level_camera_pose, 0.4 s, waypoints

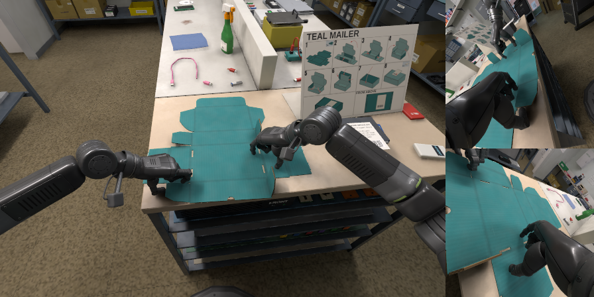R 131 526 417, 0 100 0, -74 0 67, 47, tips 12 4 124, 15 89 125, 6 43 74, -10 40 66, -22 39 60. L -139 538 323, 15 99 6, -92 16 -37, 28, tips 16 -18 106, 16 -78 107, 6 -44 74, -10 -40 66, -22 -39 60. Base. Head 0 48. Camera 543, 0 75 66, 100 0 0
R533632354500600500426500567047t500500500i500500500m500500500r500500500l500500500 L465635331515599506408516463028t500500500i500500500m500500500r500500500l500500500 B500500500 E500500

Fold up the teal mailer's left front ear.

R533633354500600500425500567031t500505501i501499500l500501500 L474628332510599504408511462029t500501500m500500499l501500500
